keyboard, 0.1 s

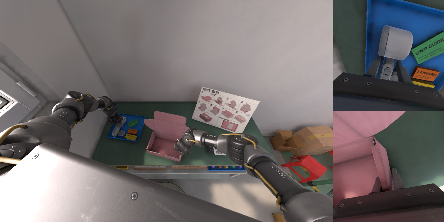R 111 826 300, 4 97 22, 97 1 -25, 22. L -405 813 504, 0 100 0, 98 0 -20, 44. Base. Camera 1626, 0 78 63, 100 0 0

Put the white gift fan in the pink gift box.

L> x26
